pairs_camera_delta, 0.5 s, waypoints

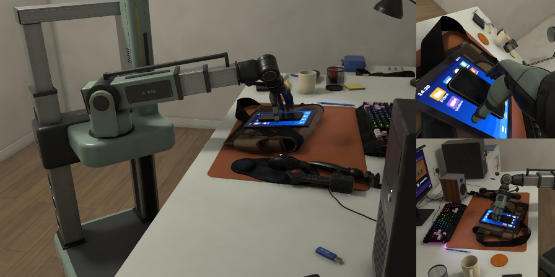R 272 -93 1590, 21 91 35, 39 -40 83, 96, tips 15 -12 123, 21 104 125, 4 106 125, -13 107 122. Camera 602, -4 -92 -39

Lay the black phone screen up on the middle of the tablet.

position x=-10 y=-40 z=-18 thumb thumb_x=+0 thumb_y=+0 thumb_z=+1 index index_x=+0 index_y=+2 index_z=-1 middle middle_x=+0 middle_y=+0 middle_z=+0 ring ring_x=+0 ring_y=-1 ring_z=+0
